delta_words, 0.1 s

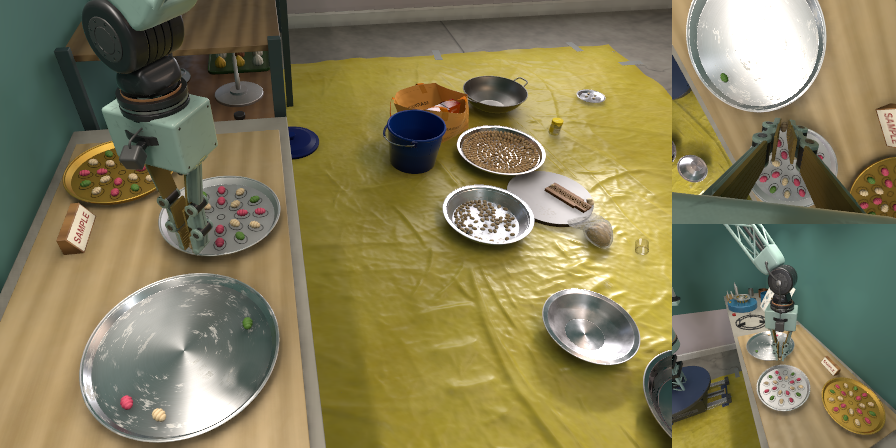R -235 575 594, 1 100 -2, -92 2 40, 13. Camera 658, 0 68 73, 100 0 0

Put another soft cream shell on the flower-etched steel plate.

R left 8 down 10 away 38 tipaway 1 ccw 1 close 1
